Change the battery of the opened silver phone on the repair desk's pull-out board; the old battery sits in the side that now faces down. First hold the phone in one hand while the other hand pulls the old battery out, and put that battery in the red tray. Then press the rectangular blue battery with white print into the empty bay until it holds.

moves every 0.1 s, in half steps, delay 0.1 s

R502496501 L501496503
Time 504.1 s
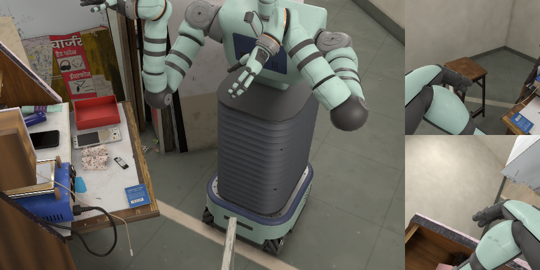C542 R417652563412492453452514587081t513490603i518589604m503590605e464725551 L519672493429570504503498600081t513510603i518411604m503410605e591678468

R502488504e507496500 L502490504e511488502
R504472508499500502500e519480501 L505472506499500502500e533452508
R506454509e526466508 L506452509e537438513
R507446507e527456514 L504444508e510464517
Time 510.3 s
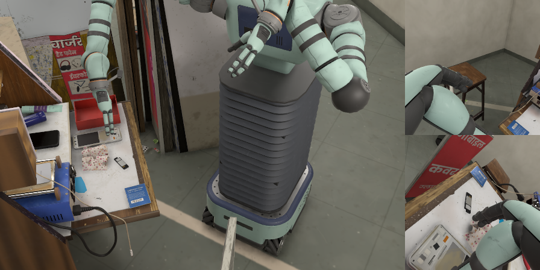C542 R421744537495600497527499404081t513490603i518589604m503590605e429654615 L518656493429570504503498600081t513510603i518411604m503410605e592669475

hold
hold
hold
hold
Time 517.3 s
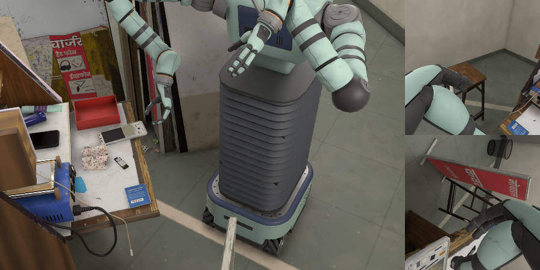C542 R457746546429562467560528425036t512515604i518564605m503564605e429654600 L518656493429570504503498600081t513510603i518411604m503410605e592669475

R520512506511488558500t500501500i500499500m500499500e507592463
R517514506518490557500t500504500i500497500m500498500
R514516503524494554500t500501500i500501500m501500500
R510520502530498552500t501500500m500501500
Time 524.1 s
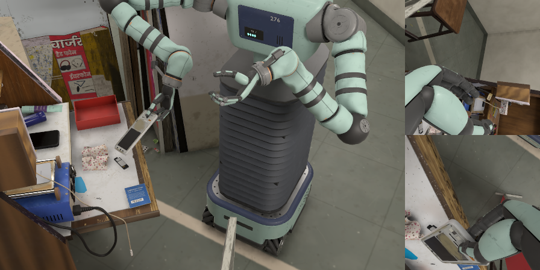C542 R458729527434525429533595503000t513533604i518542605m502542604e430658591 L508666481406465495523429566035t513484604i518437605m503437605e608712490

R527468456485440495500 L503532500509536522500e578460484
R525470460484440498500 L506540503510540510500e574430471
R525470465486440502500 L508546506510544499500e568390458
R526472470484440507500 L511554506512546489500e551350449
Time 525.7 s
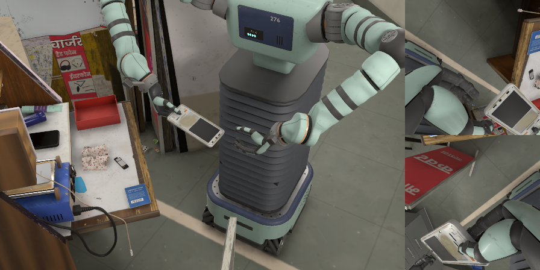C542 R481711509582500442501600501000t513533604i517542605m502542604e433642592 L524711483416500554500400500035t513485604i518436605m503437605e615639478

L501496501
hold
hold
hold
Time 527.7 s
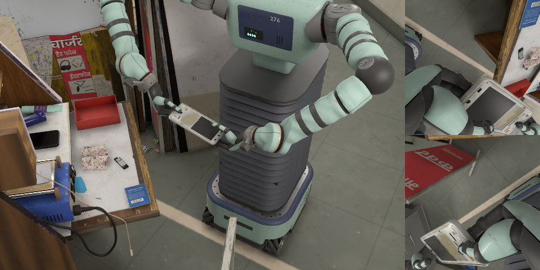C542 R482711509584500445500600500000t513533604i517542605m502541604e433642592 L506716494418479553512403481035t513485604i518436605m503437605e604655474

L501498501
Lt500498500i500503500m500502500
Lt500495500i500505500m500505500
hold
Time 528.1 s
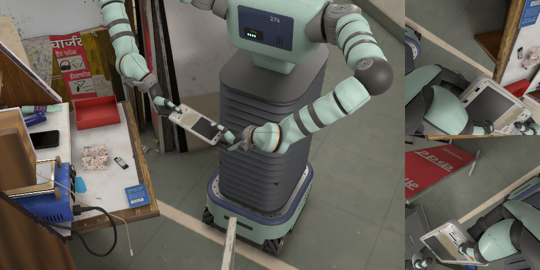C542 R482711509584500445499600500000t513533604i517542605m502542604e433642592 L506716494418479553512403481034t513484604i518437605m503438605e603655474

Li500505500m500505500
Lt500497500i500505500m500505500
Lt500497500i500505500m500505500
Lt500497500i500505500m500505500
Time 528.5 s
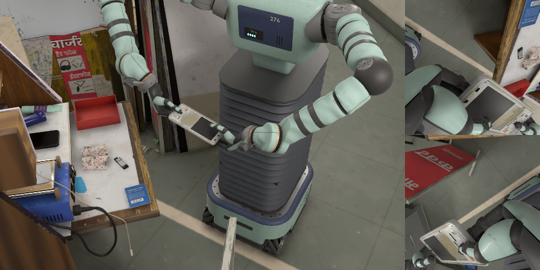C542 R482711509584500445500600500000t513533604i517542605m502542604e433642592 L506716494418479553512403481023t513479604i518444605m504444605e603655474

Lt500497500i500505500m500505500
Lt500497500i500505500m500505500
Lt500496500i500505500m500505500
Li500505500m500505500
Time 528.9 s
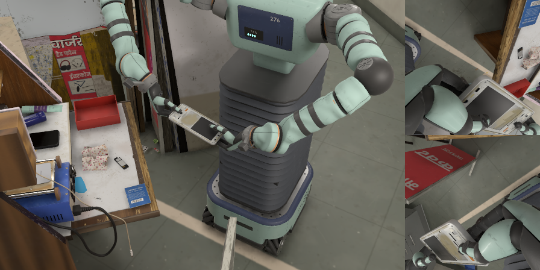C542 R482711509584500445500600500000t513533604i517542605m502542604e433642592 L506716494418479553512403481014t513476604i518449605m504450605e603655474

Lt500496500i500505500m500505500
Lt500496500i500505500m500505500
Lt500496500i500506500m500505500
Lm500501500
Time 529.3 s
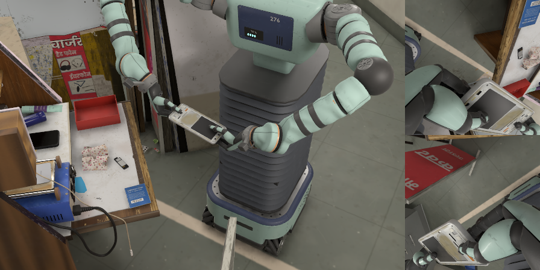C542 R482711509584500445500600500000t513533604i517542605m502541604e433642592 L506716494418479553512403481005t513472604i518455606m503455606e603655474

Lt502480492i499513493m500507496
Lt505462477i497525484m501513491
Lt509453461i496532474m501518487
Lt509454463i496531476
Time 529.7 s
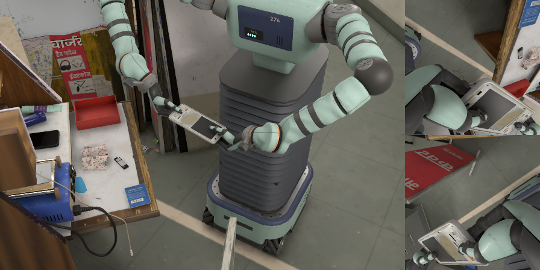C542 R482711509584500445500600500000t512533604i517542605m502541604e433642592 L506716494418479553512403481001t513470604i519457605m503456605e603655474

Lt509454462i496533475m502519488
Lt509455463
hold
hold
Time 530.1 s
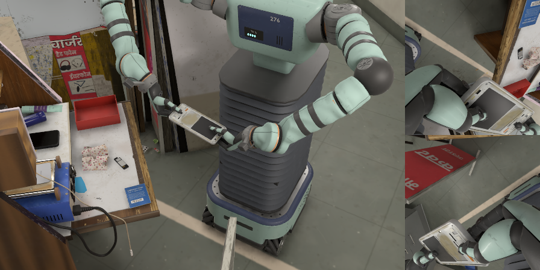C542 R482711509584500445500600500000t513533604i517542605m502541604e433642592 L506716494418480553512403481000t513469603i518457605m503456605e603655474

R501496501519500488500 L501496501483496511500
R501496501536500477500 L501496501465492522500
R503496500540498473500 L504496502461490526500
R503496500540498473500e514500457 L504496502462490527500i496535473m501515490
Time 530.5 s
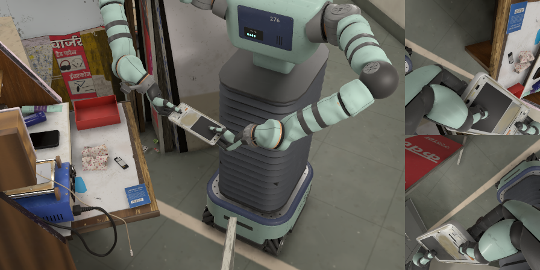C542 R482711509584500445511598517000t512533604i517542605m502542605e434641589 L506716494418480553522403498000t517469603i518456605m503460604e607658474

R501498501540500473500 L501498501462490527500
R501498501542500472500 L501498501461490526500t501456463i497536472m501510493
R503498503542500472500 L501496501461490526500t497458464i497537471m500506496
R501498504540500473500e505530470 L503494500465490524500t493462468i497537470m500500501
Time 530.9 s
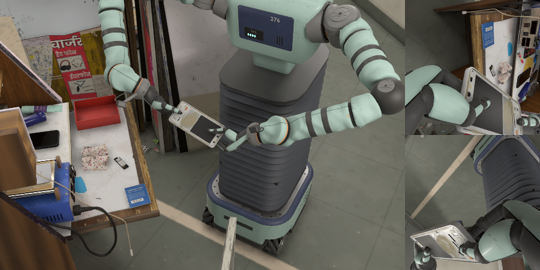C542 R482711509584500446530583547000t512533604i517541605m502542605e436642581 L506717495418481554539412528000t528460600i517456605m504470597e617671475

R501498504542500474500t503533481i498481490m502488493 L503494500480494516500t494465470i498538473m500504498
R501498504543500473500i499483491m503486492
R498500504542500472500 L501496499501498504500
R500500503539500471500t507534481i499485492m500486492 Lt492470473
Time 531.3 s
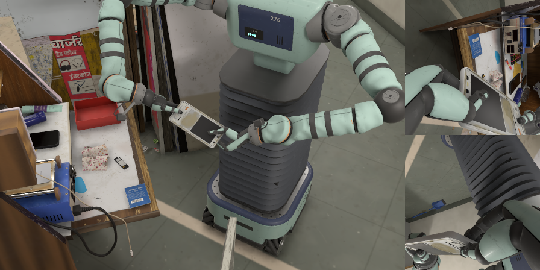C542 R482711509584501446544556570000t508532604i517538604m504545606e438647575 L506716494418482554545421541000t530454596i516455606m504473596e621680477

R500498503540500473500t510533481i499488493m501484490
R500498503539500474500
R501498504525502482500
Rt514532482i499491495
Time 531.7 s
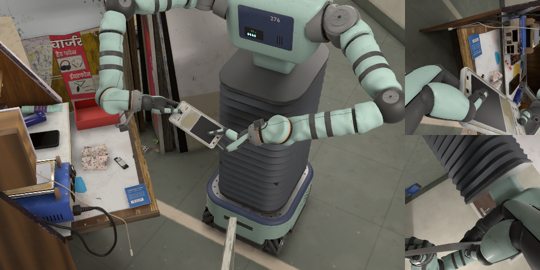C542 R482711509585501447551525582000t503535603i517535602m505548607e440654569 L506716494418481554545421541000t531453596i516455606m504474595e621681477

hold
Rt517531482i499492496m499481489
Rt514524489i499494497m499485492
Rt505509498i500498499m499495498
Rt500499500i500501500m500501500 Lt492471475i498538472
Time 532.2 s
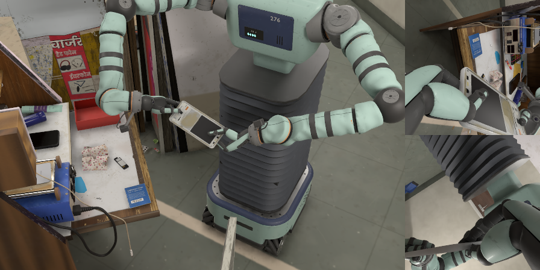C542 R482711509584501446552523582000t503535603i517535603m505548607e440655569 L506716494418481554545420541000t531453596i516455606m504474595e621680477

Rt500499500i500502500
Rt501499500i500502500m501502500
Rt501499500i500503500m501503500
R500498503t503496500i500509501m500506500
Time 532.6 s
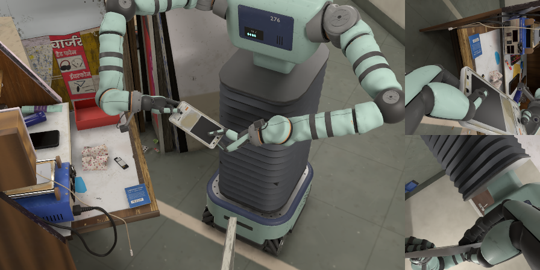C542 R482711509584500446553523582000t502531603i517536602m505550607e440655569 L506716494418481554545421541000t532452596i516455606m504474595e622681477

Rt508489500i500517502m499509499
Rt512482500i500522502m499513498
Rt513476499i500524502m499515498
Rt512479498m499510499
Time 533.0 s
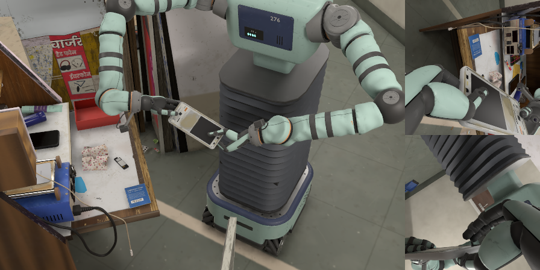C542 R482711509584500446553523582027t509518604i517554604m505560606e440655569 L506716494418481553545421541000t532452596i516456606m504474595e622681478

Rt508485498
R498496504t500499501i500504500
R480496516t496507502
R459498530t495509502
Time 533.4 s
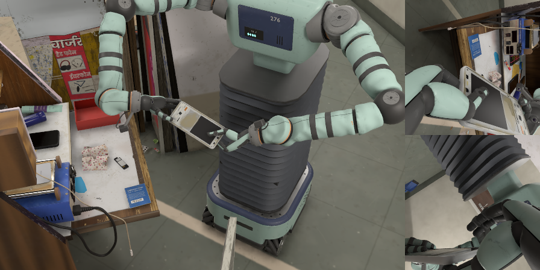C542 R481711509584500446553523582052t517502603i518567605m504568605e440655570 L506716494418480553545421541000t532452595i516457605m504475595e622682478

R449498537t497507501
R454498535
R472496520
R493496507
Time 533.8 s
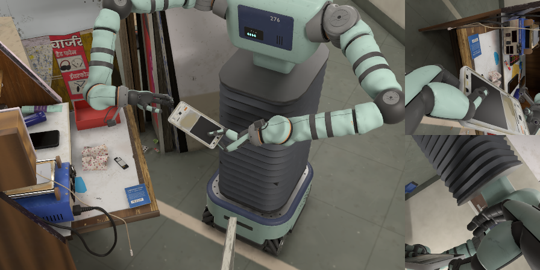C542 R471711516584500445553523582045t513510605i518568605m504568605e436656576 L506716494418480553545421541000t533452595i516457605m504475595e622682478

hold
hold
hold
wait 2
Re491528514
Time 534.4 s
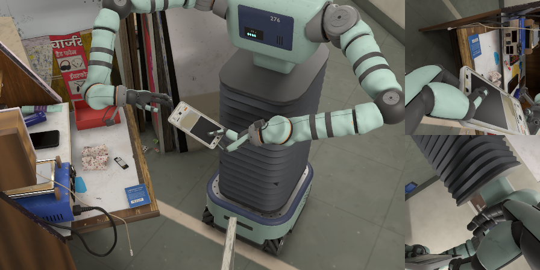C542 R470711516584500446553523582044t513511605i518568605m504568605e436656576 L506716494418480553545421541000t533452595i516457605m504475595e622682478

Re483548532
Re486552532
Re491550525
Re494552522
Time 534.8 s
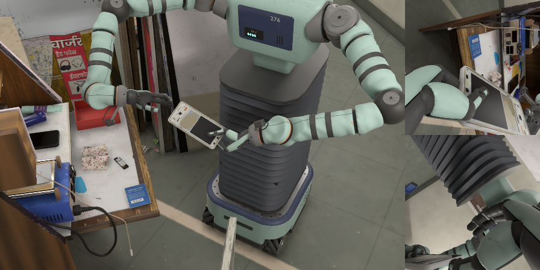C542 R470711516584500446553523582044t513511605i518568605m504568605e433664582 L506716494418480553545421541000t533452595i516457605m504475595e622682478

Re496556523
Re501556518
Re505558514
Re508558512
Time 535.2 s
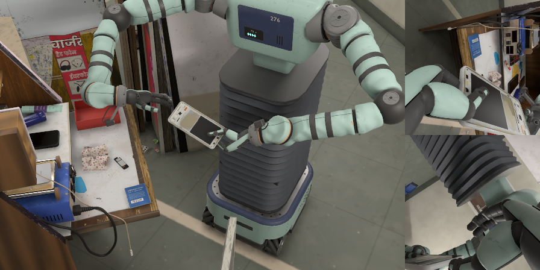C542 R470711516584501446553523582044t513511605i518568605m504568605e432675588 L506716494418480553545421541000t533452595i516457605m504475595e622682478

Re511558509
Re514560506
R504490499504506493500t500504500i500495500m499495500e514554509 L500498500508500503500
R507478496515520483500t500510500i500489500m499490500e509540522 L496500493525500506500
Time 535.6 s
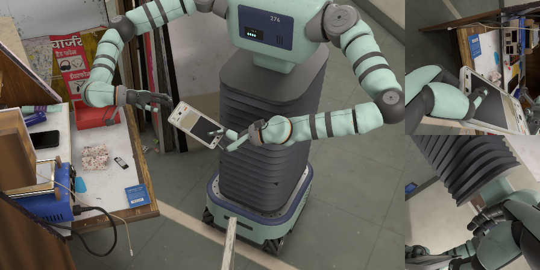C542 R470711516584501446553523582044t513511605i518568605m504568605e434687591 L506716494418480553545421541000t533452595i516458605m504475595e622682478

R509470492522530477500t500511500i500488500m500488500 L493502487541500508500e493536510
R509468492525534474500t500511500i500493500m500493500 L491502484552502509500e490546512
R509468492525534474500t500507498i500496499m500498499 L489506483556502510500e484550515
R509466492525534474500t499500500i500499500m500499500 L489504480559500513500e478546515
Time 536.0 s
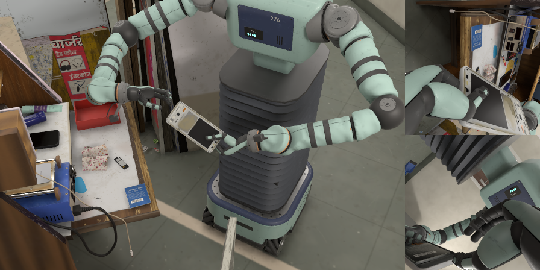C542 R471706514571498430570502571024t513521605i518557605m504557605e435694599 L504717491420462545550415517000t533452595i516458605m504475595e621689480

R510466490523534472500t500500499 L488502481559500513500e475544515
R510466490523534472500t501512497i500492498m500495499 L489504483559502513500
R510468490525534474500t500500501i500499500m500499500 L489504483559502513500
R510468490525534474500t500504499i500497499m500498499 L488502484558502514500
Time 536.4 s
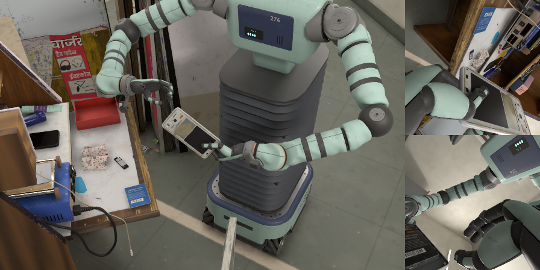C542 R472699511551501414584475549018t513524604i517555605m503556605e436697609 L502718486425438523558421478000t533451595i516459605m504475595e616699483

R510470488525534474500t501513495i500491497m500495498 L489502486557502517500
R512472483525534474500t500502499i500499500m500499500 L488500484557502517500i497534475
R512472481525534474500t501511497i500494499m500497500 L488500484557502517500
R511474479525534474500t499490504i500507503m500503502 L488500484557502520500e463532521
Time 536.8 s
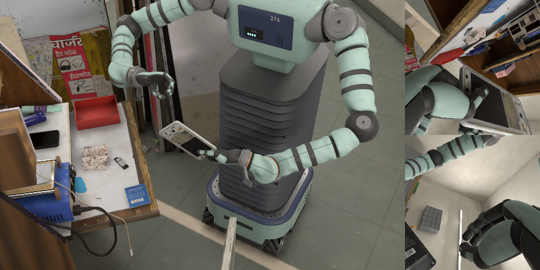C542 R473694507528511405585451519002t514535601i518547603m503551603e436698616 L499718481433426494565446446000t533451595i516459604m504475595e610707487

R512476478523536475500 L489500486556502522500
R514478474523536475500 L488498487556502522500
R514480471523534475500 L488498487556502524500
R515482469523534475500t500498500 L488498484554502526500
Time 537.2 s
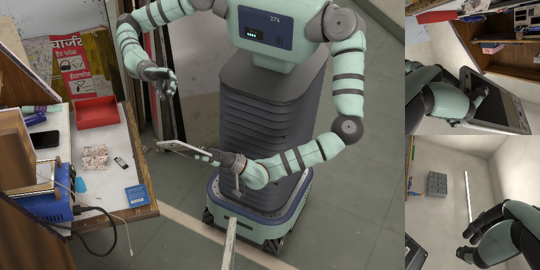C542 R475689502506526404574434487014t513527604i518553606m503554605e436697617 L496719476444426462569484429000t534451595i517460605m504475595e603715493

R515482467525534474500 L488498484550500524500
R515484464526534475500e502502441 L490496487543500523500
R514488462525534477500e511510430 L495496491532500517500
R515490458525534477500e517512418 L499496499515500508500
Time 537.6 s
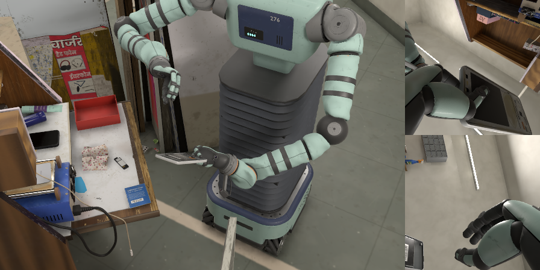C542 R477687495490545411553427457017t513525605i518554606m503554605e435696607 L493719472457436436567524430000t534451595i517460604m504475595e595721500

R516492455526536475500e524514409 L501496501
R517494454526536475500
R518496452526534475500
R517496451526534475500
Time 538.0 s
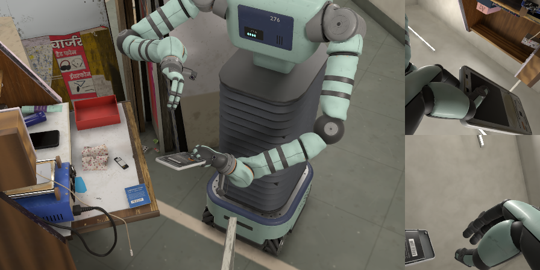C542 R479687485479564426524430432017t513525605i518554606m503554605e440699589 L493720471459440432567531432000t534451595i517460604m504475595e594722501

R516496450525534477500
R516496450525536477500
R516498450526536475500
R516498450525534474500
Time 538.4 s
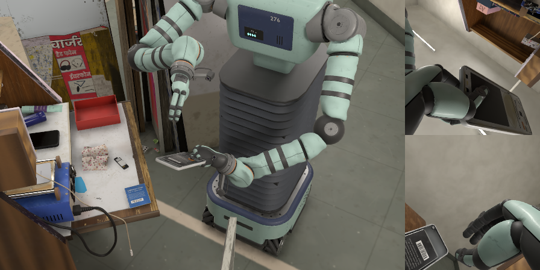C542 R482688475477581447492444418017t513525605i518554606m503554605e452700568 L493720471459440432567531432000t534451595i517460604m504475595e594722501

R513498449523534475500
R513496449525534477500
R510506458520528481500
R504526475510514490500e522486479
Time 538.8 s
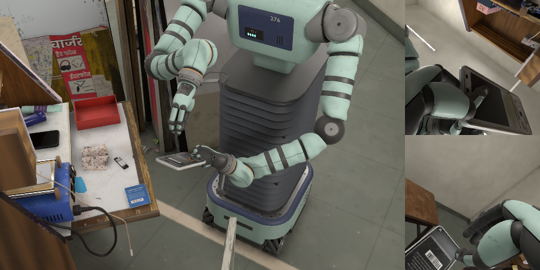C542 R485688464484594469461465415017t513525605i518554606m503554605e468696551 L493720471459440432567531432000t534451595i517460604m504475595e594722501

R495540486
R490546490
R493536493
R497516497
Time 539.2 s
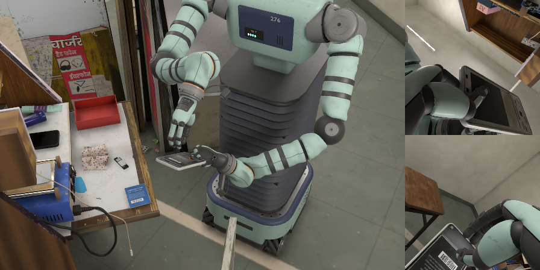C542 R485697460486596474454471416017t513525605i518554606m503554605e471696549 L493720471459440432567531432000t534451595i517461604m504475595e594722501

hold
hold
hold
hold
R492514491500506497500
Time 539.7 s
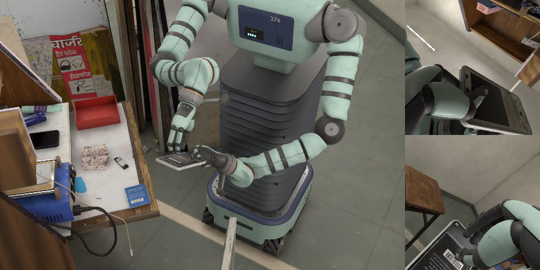C542 R485699459486596474454471416017t513525605i518554606m503554605e471697550 L493720471459440432567531432000t534451595i517461604m504475595e594722501

R484530483503512494500
R486526485
R492516491501504499500
R497512497
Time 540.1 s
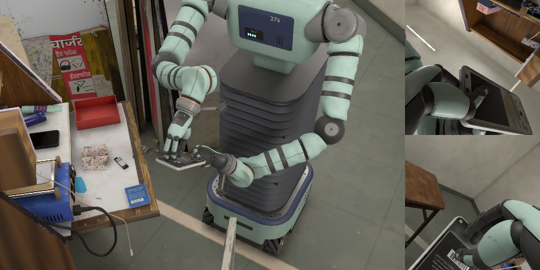C542 R482704456487596477449473418017t513525605i518554606m503554605e472697549 L493720471459440432567531432000t534451595i517461604m504475595e594722501

R500508503501500499500
R503506506503500497500
R504506507504500496500
R505504509506500497500
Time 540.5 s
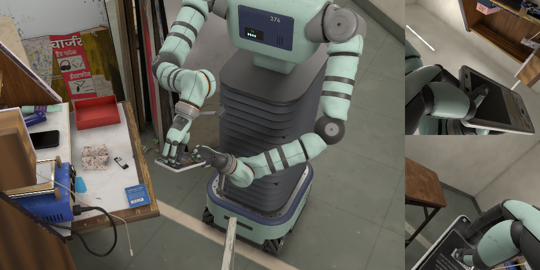C542 R482707455488597478448475418017t513525605i518554606m503554605e472697549 L493720471459440431567531432000t535451595i517464603m504475595e594722501

R505502509507500496500
R505502509509500495500i500499499
R507504510509498495500 Lt487473477i497527478
Ri500497499m500497499
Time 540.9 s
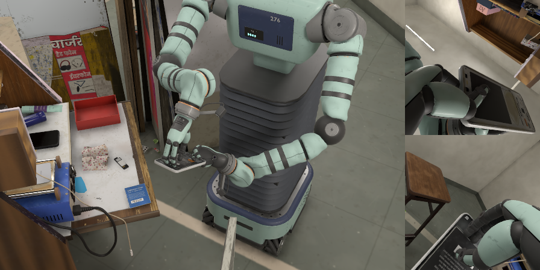C542 R483708457491598483447481417019t513525605i518557606m503557606e473697549 L493720471458440431567531432000t536451594i517465602m504475595e594722501

Ri500496499m500495499
Ri500495499m500493498
hold
Rm501492498
R504498507i500494499m501491498
R505494509m501491497
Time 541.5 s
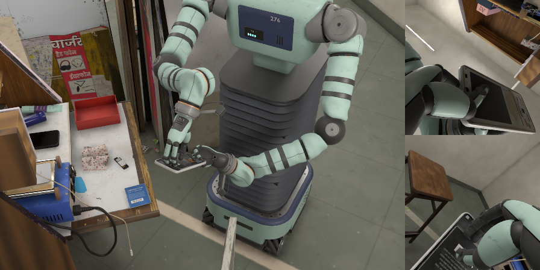C542 R483708457492598484448483417020t513525604i518556605m503558606e474697548 L493720472458441431567531432000t536451594i517465602m504475595e594722501

R507492510i500494499m500490497
R507490510i500493498m500489496
R507490510i500495499e499494499
R507490510e497494500
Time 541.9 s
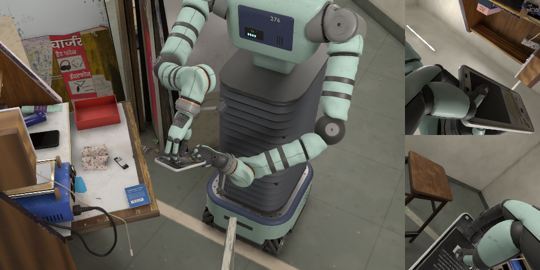C542 R484706458492598484448483417018t513525604i518554605m503556606e474697548 L494720472458440432567531432000t536451594i517465602m504475595e594722501

Rm500491497 L499492499500498503500
hold
Rm500491496
Ri500497499
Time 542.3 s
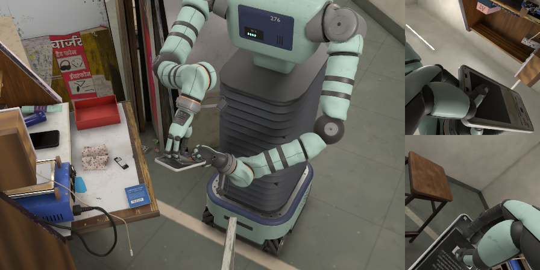C542 R484705459492598485448483417017t513525605i518553605m503555606e473696549 L493720472459440431567532433000t536451594i517465602m504475595e594722502

hold
R507496510494500503500m501491497
R509492516487502507500i500498500
R511492517486500508500
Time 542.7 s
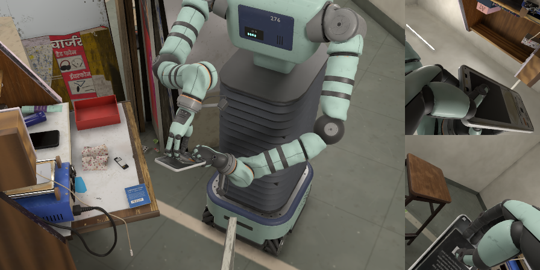C542 R484704460490598481448479417016t513525604i518553605m503554605e473697549 L494720472459440431567532433000t536451594i517465602m504475595e594722502

R512492516486500511500i500499500
R511494517486500511500
R511494517486500508500i499500500
R512496519486500508500
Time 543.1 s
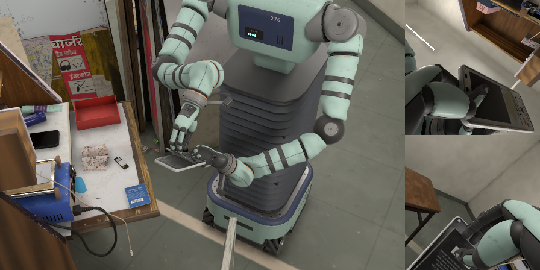C542 R486702462483594470450465421016t513525604i518552605m504554605e471701552 L494720472459440431567532433000t536451594i517465602m504475595e594722502

R512496519484500509500i499501500
R512498519484500509500i500501500m500492497 L500490497499500501500
R511498517484500509500i500502500
R509500516486500508500i501501500e488508514
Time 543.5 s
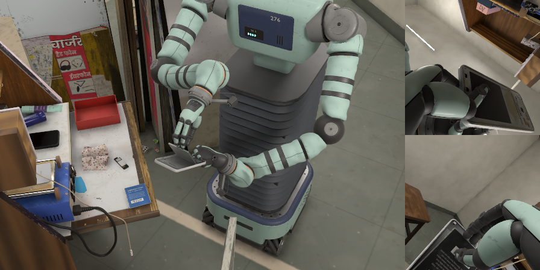C542 R488701465476588459453452426016t513525604i517553605m504554605e470705556 L494720471459440431567532433000t536451594i517465602m504475595e594722502

R509502516486500508500e488508514
R509502516484500509500e491510514
R509502516484502509500e493510513
R509504516486500508500m499493497
